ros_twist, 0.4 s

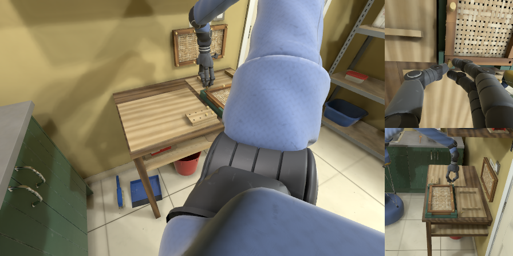R 441 -940 103, -9 1 -100, -80 59 8, 0, tips 0 -12 176, 15 16 178, -15 6 176. Base. Head -63 42. Camera 91 -84 583, 34 -66 -67, -89 -45 0

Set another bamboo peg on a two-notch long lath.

twist: {linear: {x: 0.001, y: 0.001, z: -0.026}, angular: {x: 0.01, y: 0.00, z: 0.00}}
gripper: {position: 0.000}
thumb: {thumb_x: 0.000, thumb_y: 0.000, thumb_z: 0.000}
index: {index_x: 0.000, index_y: 0.000, index_z: 0.000}
middle: {middle_x: 0.000, middle_y: 0.000, middle_z: 0.000}
cmd_vel: {linear: {x: 0.000, y: 0.000}, angular: {z: 0.000}}
head: {pan: 0.00, tilt: 0.00}
